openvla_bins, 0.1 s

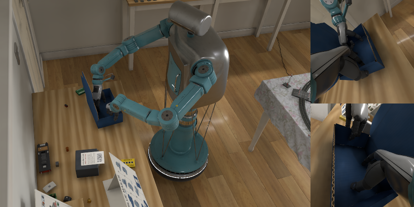R -327 14 1974, 14 73 66, -28 67 -69, 47, tips 17 4 124, 16 88 125, 6 43 73. L -240 82 1866, -2 76 65, 64 51 -58, 7, tips 15 -33 124, 15 -65 125, 7 -44 72. Base. Camera 1453, 7 -70 -71

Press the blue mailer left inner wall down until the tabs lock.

128 128 128 128 128 128 117 128 128 128 128 128 128 128 128 128 128 128 128 128 128 128 0 127 127 127 128 128 128 128 128 128 128 128 128
